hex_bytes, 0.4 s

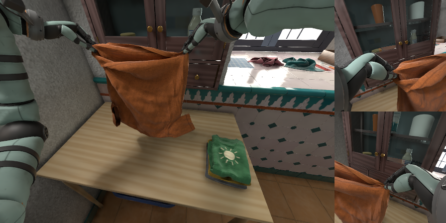R 52 88 380, -60 74 30, 16 -26 95, 0, tips 13 38 104, 18 43 106, 3 39 106. L -237 88 427, 67 74 9, -16 26 -95, 0, tips 14 -35 105, 18 -44 106, 3 -38 105. Base. Head 10 33. Camera 1389, -1 64 77, 100 2 0

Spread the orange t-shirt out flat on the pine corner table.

8018017FE800800800FFF8008008008008008008008008008017FF800800800800FFE800800800800800800800800800557800800800800
